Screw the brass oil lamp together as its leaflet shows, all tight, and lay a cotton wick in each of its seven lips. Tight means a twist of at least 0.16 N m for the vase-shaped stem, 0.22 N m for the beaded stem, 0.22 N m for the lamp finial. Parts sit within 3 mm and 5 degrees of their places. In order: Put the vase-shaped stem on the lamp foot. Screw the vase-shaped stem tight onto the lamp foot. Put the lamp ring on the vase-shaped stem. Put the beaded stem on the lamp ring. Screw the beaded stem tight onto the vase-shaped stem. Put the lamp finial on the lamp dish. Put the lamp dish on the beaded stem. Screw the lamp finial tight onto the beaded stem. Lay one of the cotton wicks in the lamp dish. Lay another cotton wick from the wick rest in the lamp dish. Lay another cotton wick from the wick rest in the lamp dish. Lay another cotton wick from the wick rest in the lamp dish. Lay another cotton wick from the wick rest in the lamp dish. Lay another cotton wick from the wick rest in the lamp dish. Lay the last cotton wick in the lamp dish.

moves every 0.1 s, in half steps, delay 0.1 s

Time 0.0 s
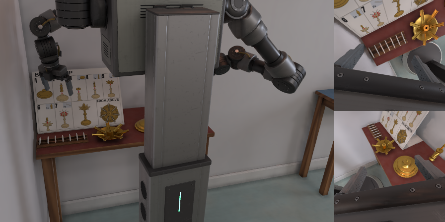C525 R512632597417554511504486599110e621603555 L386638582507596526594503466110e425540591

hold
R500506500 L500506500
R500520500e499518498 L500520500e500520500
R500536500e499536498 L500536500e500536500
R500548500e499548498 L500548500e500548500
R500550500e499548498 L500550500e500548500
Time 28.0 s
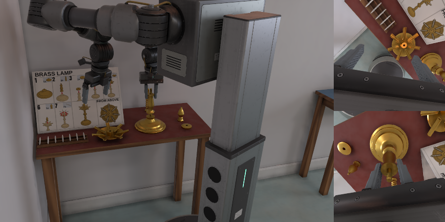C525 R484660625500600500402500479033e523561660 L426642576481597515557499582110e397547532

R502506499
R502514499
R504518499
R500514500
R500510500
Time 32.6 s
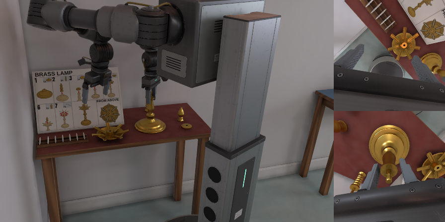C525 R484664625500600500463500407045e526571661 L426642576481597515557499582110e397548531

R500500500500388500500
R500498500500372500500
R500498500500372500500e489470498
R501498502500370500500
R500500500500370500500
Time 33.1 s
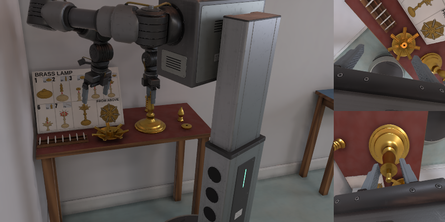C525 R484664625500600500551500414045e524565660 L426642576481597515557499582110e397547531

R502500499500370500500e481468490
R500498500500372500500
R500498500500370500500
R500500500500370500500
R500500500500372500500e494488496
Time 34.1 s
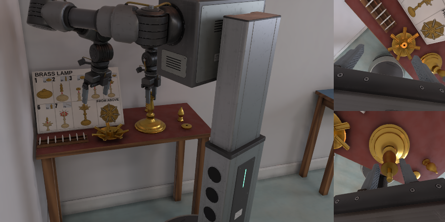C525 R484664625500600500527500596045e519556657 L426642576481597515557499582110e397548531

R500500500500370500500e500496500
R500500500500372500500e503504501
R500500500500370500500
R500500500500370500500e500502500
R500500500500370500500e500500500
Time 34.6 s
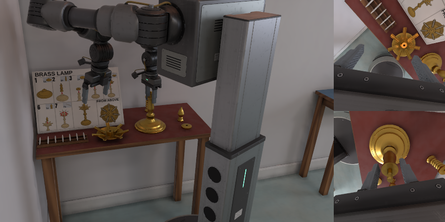C525 R484664625500600500433500575045e519555657 L426642576481597515557499582110e397547531

R502500499500370500500e503506503
R500498500500370500500
R500500500500396500500
R500498500500444500500
R502500499
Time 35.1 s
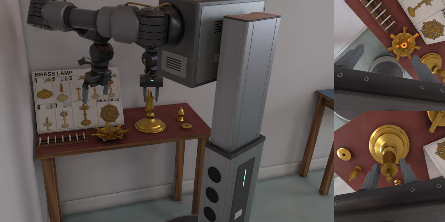C525 R484664625500600500402500482045e518554657 L426642576481597515557499582110e397548531

R502500499500498500500
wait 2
R500500500
hold
R500500500500500500460
R500500500500500500460
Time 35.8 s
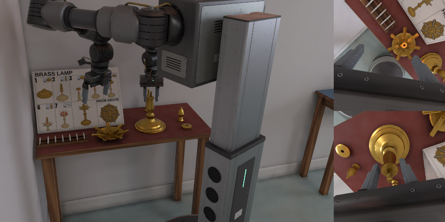C525 R484664625500600500402500481045e518554657 L426642576481597515557499582110e397548531

R500500500500500500460
R500500500500500500460
hold
hold
R500500500500528500500
R500500500500574500500
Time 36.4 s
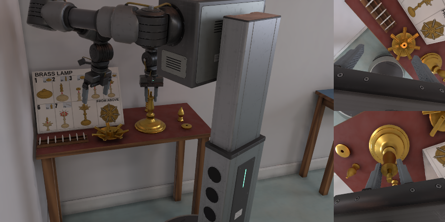C525 R484664625500600500401500487033e518554657 L426642576481597515557499582110e397548531

R500500500500614500500
R502500499500628500500
R502500499498632501500
R502500499498630501500
R502500499500630500500
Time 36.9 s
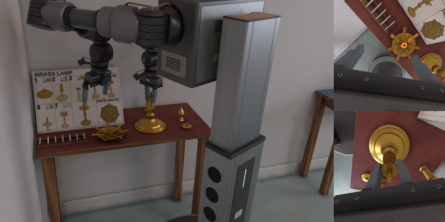C525 R484664625500600500430500572033e521560659 L426642576481597515557499582110e397548531

R502500499500630500500
R502500499500630500500
R502500499500630500500
R502500499500630500500e511524502
R501500497500630500500e502504499
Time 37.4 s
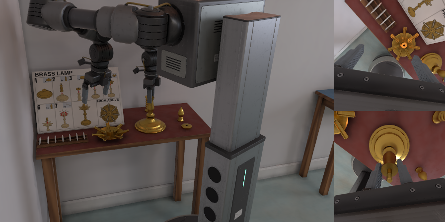C525 R484664625500600500534500594033e525568661 L426642576481597515557499582110e397548531

R501500497500630500500
R501500497500630500500e498492501
R501500497500632500500
R501500497501630502500e497498499
R501500497501630502500e500502500
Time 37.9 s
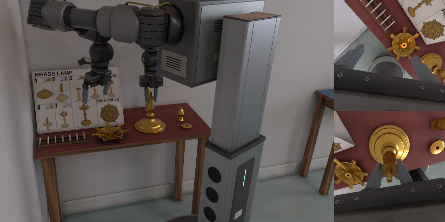C525 R484664625500600500599500511033e525569660 L426642576481597515557499582110e397548531

R501500497500630500500e500498500
R501500497498632501500e500500500
R501500497499632503500e503502501
R501500497501632502500e501496502
R499500498500630500500
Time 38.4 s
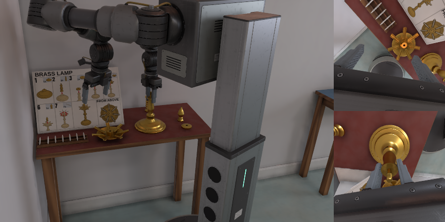C525 R484664625500600500554500416033e526569661 L426642576481597515557499582110e397548531

R499500498500630500500e500500500
R499500498500632500500e503502501
R499500498501604502500
R499500498501556502500
hold
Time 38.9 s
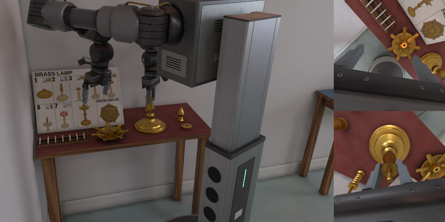C525 R484664625500600500456500410033e526571661 L426642576481597515557499582110e397548531

hold
hold
R500500500500500500513
hold
hold
hold
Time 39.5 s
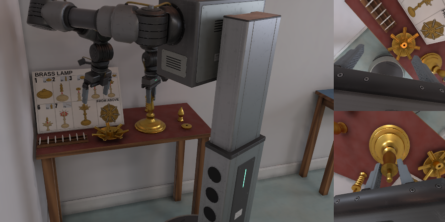C525 R484664625500600500455500411042e526571661 L426642576481597515557499582110e397548531

R500500500500474500500
R500500500500426500500
R500498500500388500500e489474498
R500498500500374500500
R500498500500372500500
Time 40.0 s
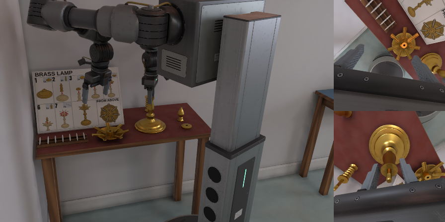C525 R484664625500600500495500400046e525568660 L426642576481597515557499582110e397548531

R500500500500372500500e483468494
R502500499500370500500
R500500500500370500500
R500498500500372500500
R500500500500372500500e483468489
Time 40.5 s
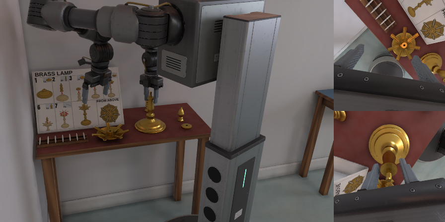C525 R484664625500600500587500450046e522561659 L426642576481597515557499582110e397548531

R500498500500372500500
R502500499500372500500e488484491
R500500500500372500500e500494500
R502500499500370500500e500504500
R501500502500370500500
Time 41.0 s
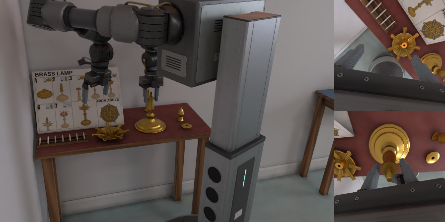C525 R484664625500600500577500563046e519556657 L426642576481597515557499582110e397547531

R500500500500370500500e500502500
R498498501500372500500e506504504
R500500500500372500500e506504504
R502500499500372500500e500500500
R502500499500372500500e497498499
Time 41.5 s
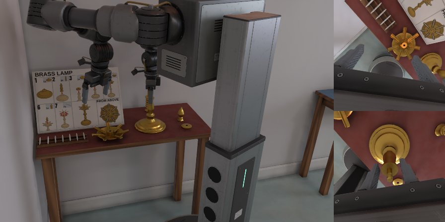C525 R484664625500600500479500598046e519556657 L426642576481597515557499582110e397548531

R500500500500370500500e503500503
R498498501500372500500
R500500500500372500500e503504501
R500500500500372500500
R502500499500398500500
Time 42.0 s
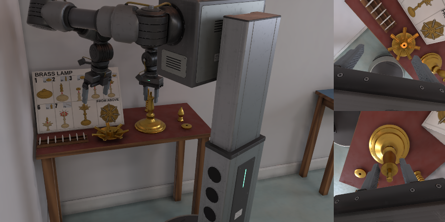C525 R484664625500600500403500525046e519556657 L426642576481597515557499582110e397547531

R500500500500444500500
hold
hold
hold
R501498502500500500460
R500498500500500500460
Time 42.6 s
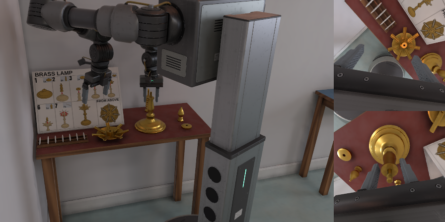C525 R484664625500600500401500490046e518554657 L426642576481597515557499582110e397548531

R500500500500500500460
R502500499500500500466
hold
hold
R502500499500528500500
R502500499500574500500
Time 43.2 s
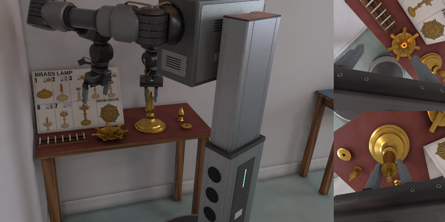C525 R484664625500600500401500490033e518554657 L426642576481597515557499582110e397548531

R502500499500612500500
R502500499500628500500
R502500499500632500500
R502500499498630501500
R502500499499628503500
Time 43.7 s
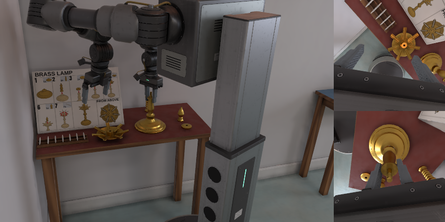C525 R484664625501600500436500577033e522562659 L426642576481597515557499582110e397548531

R502500499501630502500
R502500499500632500500
R502500499500632500500e509528501
R501500497500632500500e507518502
R501500497500630500500e500502500
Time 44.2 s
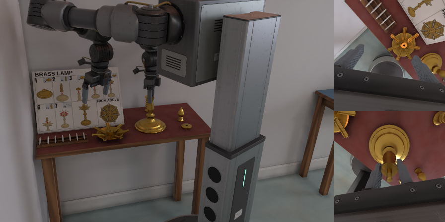C525 R484664625500600500541500591033e525569660 L426642576481597515557499582110e397548531

R501500497500630500500
R501500497500630500500e500500500
R501500497500630500500e503504501
R501500497500632500500e498492501
R501500497501630502500
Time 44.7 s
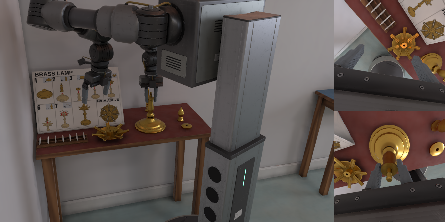C525 R484664625500600500599499514033e525569660 L426642576481597515557499582110e397548531

R501500497501628502500e500498500
R501500497501632502500e500500500
R501500497501632502500e498494501
R501500497501632502500e503502501
R499500498501630502500e503502501
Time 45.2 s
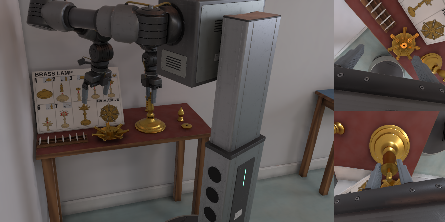C525 R484664625500600500547500412033e525569660 L426642576481597515557499582110e397548531

R499500498501632502500e500500500
R499500498500632500500
R499500498500604500500
R499500498500556500500
hold
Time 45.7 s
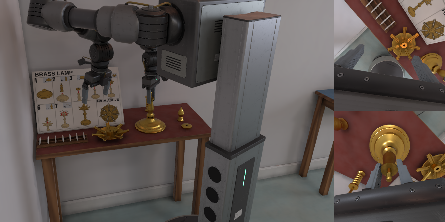C525 R484664625500600500455500411033e526571660 L426642576481597515557499582110e397548531

hold
hold
R500500500500500500512
hold
hold
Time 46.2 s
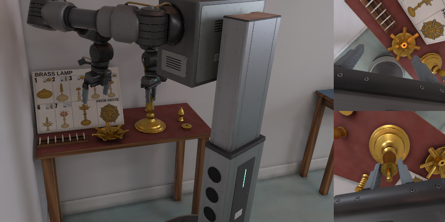C525 R484664625500600500448500414043e526572660 L426642576481597515557499582110e397548531

R502500499
R502500499500474500500e496490499
R500500500500426500500
R500500500500388500500
R500500500500374500500e489468500
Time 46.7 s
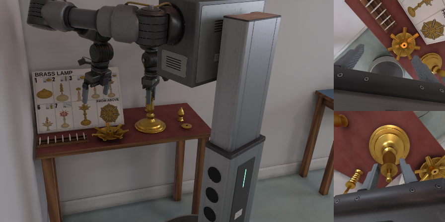C525 R484665625500600500477500403045e526570660 L426642576481597515557499582110e397548531

R500498500500372500500
R500498500500372500500
R500500500500370500500e488470496
R500500500500370500500
R500498500500370500500
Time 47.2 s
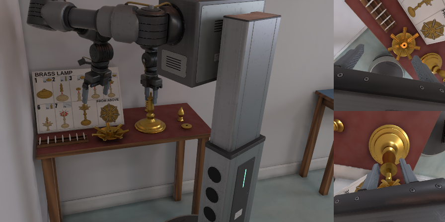C525 R484665625500600500576500435045e523563660 L426642576481597515557499582110e397548531

R500498500500372500500e484468491
R500500500500372500500
R500500500500372500500e492482495
R500500500500372500500
R500500500500372500500e500498500
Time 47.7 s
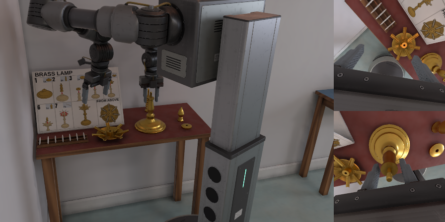C525 R484665625500600500587500549045e519556657 L426642576481597515557499582110e397548531

R500500500500370500500e500502500
R500500500500370500500e506506504
R500498500500370500500
R502500499500372500500e500500500
R502500499500372500500e500506500
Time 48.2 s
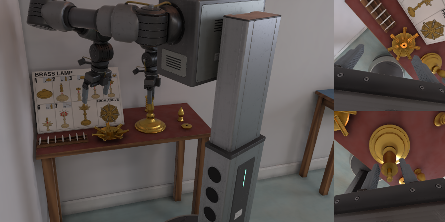C525 R484664625500600500506500600045e519556657 L426642576481597515557499582110e397547531

R502500499500372500500e503504503
R500498500500372500500e500500500
R500500500500370500500e500498500
R500500500500370500500e503504501
R500500500500372500500
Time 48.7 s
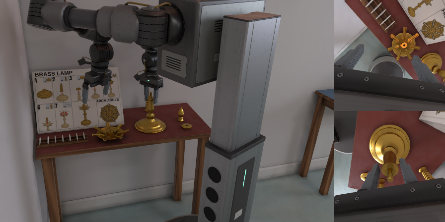C525 R484664625500600500414500551045e519556657 L426642576481597515557499582110e397548531

R500500500500400500500
R500500500500444500500
hold
hold
hold
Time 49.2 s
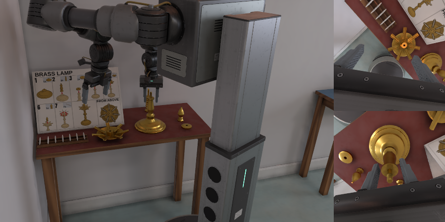C525 R484665625500600500400500496045e518554657 L426642576481597515557499582110e397548531

hold
R500498500500500500460
R500498500500500500460
R500500500500500500460
hold
R501500502500500500467
hold
R501500502500508500500
